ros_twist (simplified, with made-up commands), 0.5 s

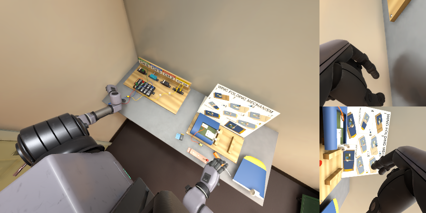R 342 -266 205, 60 -62 -51, 78 60 17, 96, tips 15 -12 123, 26 105 124, 5 106 125, -16 106 122, -40 102 103. L 205 654 60, -42 52 -75, -70 -71 -10, 14, tips 15 -26 124, 22 -67 126, 5 -44 74, -11 -40 66, -27 -38 59. Base. Head 46 69. Camera 199 40 873, 25 26 -93, 72 -70 0

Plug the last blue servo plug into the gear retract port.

right_twist: {linear: {x: 0.000, y: 0.000, z: 0.000}, angular: {x: 0.00, y: 0.00, z: 0.00}}
right_gripper: {position: 0.096}
right_thumb: {thumb_x: 0.000, thumb_y: 0.000, thumb_z: 0.000}
right_index: {index_x: 0.000, index_y: 0.000, index_z: 0.000}
right_middle: {middle_x: 0.000, middle_y: 0.000, middle_z: 0.000}
right_ring: {ring_x: 0.000, ring_y: 0.000, ring_z: 0.000}
right_little: {little_x: 0.000, little_y: 0.000, little_z: 0.000}
left_twist: {linear: {x: 0.000, y: 0.000, z: 0.000}, angular: {x: 0.00, y: 0.00, z: 0.00}}
left_gripper: {position: 0.015}
left_thumb: {thumb_x: 0.000, thumb_y: 0.000, thumb_z: 0.000}
left_index: {index_x: 0.000, index_y: 0.000, index_z: 0.000}
left_middle: {middle_x: 0.000, middle_y: 0.000, middle_z: 0.000}
left_ring: {ring_x: 0.000, ring_y: 0.000, ring_z: 0.000}
left_little: {little_x: 0.000, little_y: 0.000, little_z: 0.000}
cmd_vel: {linear: {x: 0.184, y: -0.166}, angular: {z: 0.351}}
head: {pan: 0.00, tilt: 0.00}
